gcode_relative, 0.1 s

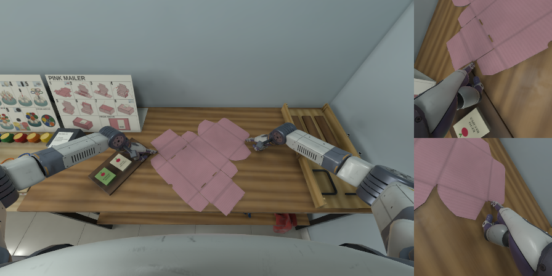R 550 -270 790, -25 -12 -96, 87 41 -28, 0, tips 26 83 87, 27 145 95, 6 40 64, -10 38 58, -21 38 54. L 488 332 803, -33 24 -91, -73 54 41, 0, tips 27 -83 87, 27 -147 93, 5 -40 64, -9 -38 59, -21 -38 54. Base. Head 0 54. Camera 121 0 1526, 58 0 -81, 0 -100 0

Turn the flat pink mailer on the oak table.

T1 G91 G1 X1.1 Y-1.0 Z-0.6
T1 M100 (index) 0.4 -0.4 -0.9
T2 G91 G1 X-0.4 Y-0.9 Z0.0
T2 M100 (index) 0.1 -1.0 -2.0
